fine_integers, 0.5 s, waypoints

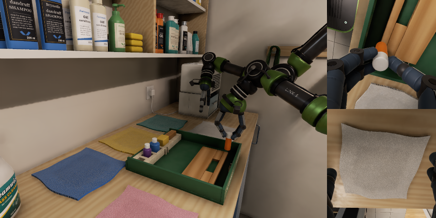R 620 -277 129, 0 0 -100, 9 -100 0, 126, tips 0 -75 146, 12 74 147, -12 74 147. L 450 -14 106, 0 0 -100, 98 21 0, 13, tips 0 16 145, 12 -14 147, -12 -13 146. Base. Camera 371 696 386, 43 -86 -27, -89 -45 2
62027,-27662,12914,31380,1393,-70,12610,0,-7485,14559,1152,7363,14674,-1151,7363,14674,44975,-1366,10575,-19739,-24435,10,1272,0,1618,14494,1152,-1393,14653,-1151,-1335,14630,0,0,0

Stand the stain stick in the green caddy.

62047,-27621,12918,31376,1393,-71,12610,0,-7483,14560,1152,7360,14675,-1151,7360,14675,58643,14393,11693,-19731,-24437,-15,0,0,984,14254,1151,-717,14475,-1151,-810,14441,0,0,0
